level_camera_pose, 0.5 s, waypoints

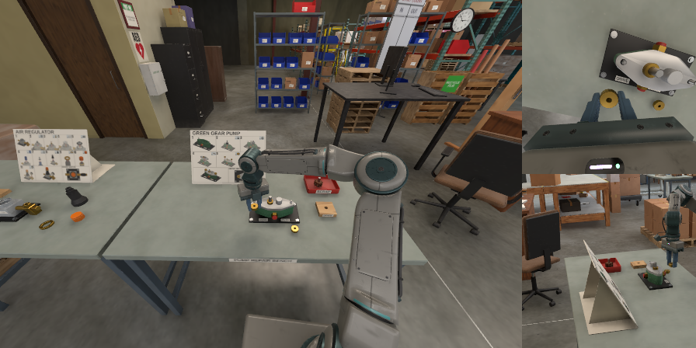R -27 535 491, 2 100 2, 94 -2 34, 31. Camera 649, 0 60 80, 100 0 0
R493634373502600502594498534031

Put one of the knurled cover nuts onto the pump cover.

R496635389502600502598497521023
